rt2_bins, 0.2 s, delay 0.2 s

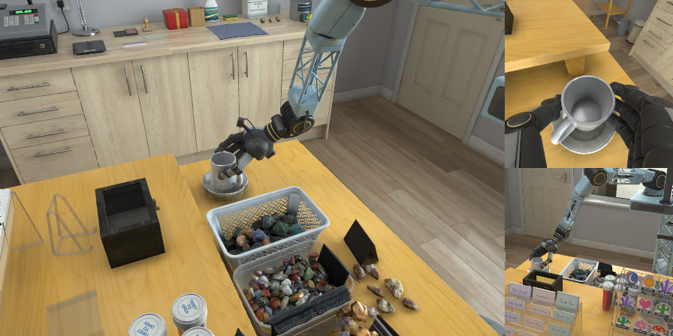R 676 598 105, 33 71 -63, 91 -41 2, 76, tips 0 -52 176, 30 43 178, 0 47 178, -30 42 178. Camera -246 899 767, 75 -32 -57, -39 -92 0

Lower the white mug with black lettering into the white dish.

0 128 128 125 128 128 128 128 128 117 129 128 134 129 128 134 129 128 134 129
